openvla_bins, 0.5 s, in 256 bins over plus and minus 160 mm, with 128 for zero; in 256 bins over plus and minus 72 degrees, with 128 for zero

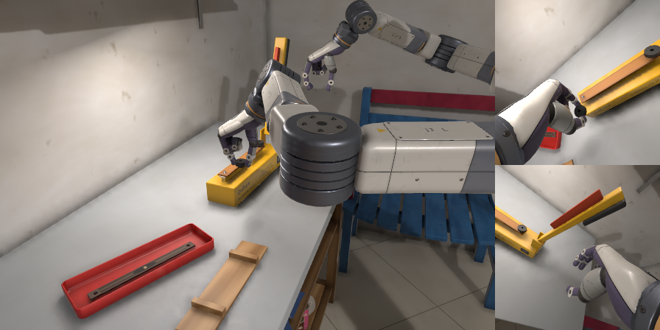R 220 -243 1124, 3 91 41, -88 -17 44, 44, tips 15 17 125, 24 76 125, 6 76 125, -10 40 66, -22 39 60. L -17 -10 872, 4 91 41, 90 14 -42, 11, tips 15 -28 124, 15 -64 125, 7 -44 64, -10 -41 57, -21 -40 52. Base. Camera 475, -3 -91 -41

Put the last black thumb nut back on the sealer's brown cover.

128 128 128 128 128 128 118 128 128 128 128 128 128 128 128 128 128 128 128 128 128 128 103 131 149 128 127 128 0 128 128 128 128 128 128 128 128 128 127 127 127 128 127 127 128 128 128
